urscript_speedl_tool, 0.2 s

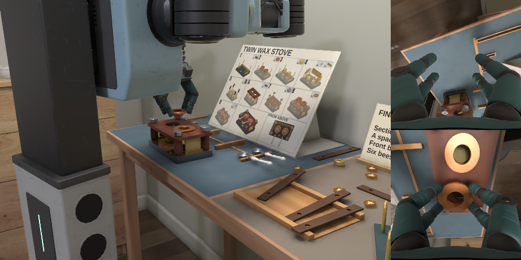R -58 248 1099, 1 100 -1, -88 0 -47, 38, tips 19 -27 131, 19 27 130, -19 29 131, -19 -30 131. L -134 228 1351, 0 100 0, 98 0 20, 59, tips 18 38 131, 19 -38 131, -19 -38 131, -19 38 131. Base. Camera 1179, -1 27 96, 100 3 0

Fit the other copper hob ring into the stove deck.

speedl(in_tool([-0.018, 0.019, -0.002, 0.00, 0.00, 0.00]), a=5) # right
rq_move(202) # right
set_thumb([0.000, 0.000, 0.000]) # right
set_index([0.000, 0.000, 0.000]) # right
set_middle([0.000, 0.000, 0.000]) # right
set_ring([0.000, 0.000, 0.000]) # right
speedl(in_tool([0.000, 0.000, 0.000, 0.00, 0.00, 0.00]), a=5) # left
rq_move(120) # left
set_thumb([0.000, 0.000, 0.000]) # left
set_index([0.000, 0.000, 0.000]) # left
set_middle([0.000, 0.000, 0.000]) # left
set_ring([0.000, 0.000, 0.000]) # left
set_base([0.000, 0.000, 0.00])
